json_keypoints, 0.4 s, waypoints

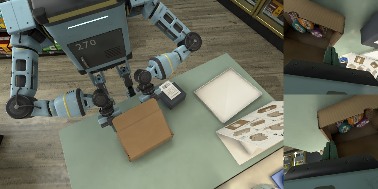R 472 -55 908, 64 8 -76, -6 100 5, 2. L 442 171 909, 64 11 -76, -23 97 -5, 2. Base. Camera 730 31 1703, -46 11 -88, 35 93 -7
{"right": {"points": [395.2, -63.8, 999.1, 473.0, -65.7, 907.2, 471.8, -43.9, 908.3]}, "left": {"points": [365.0, 158.0, 1000.4, 439.5, 182.1, 908.8, 444.6, 160.7, 910.0]}, "base": [0.0, 0.0, 0.000]}

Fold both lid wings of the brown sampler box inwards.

{"right": {"points": [397.3, -63.9, 996.6, 473.1, -67.2, 903.1, 472.2, -46.8, 903.9]}, "left": {"points": [366.5, 157.8, 1000.5, 441.1, 181.1, 908.9, 445.9, 161.3, 910.0]}, "base": [0.1, 0.2, 0.000]}
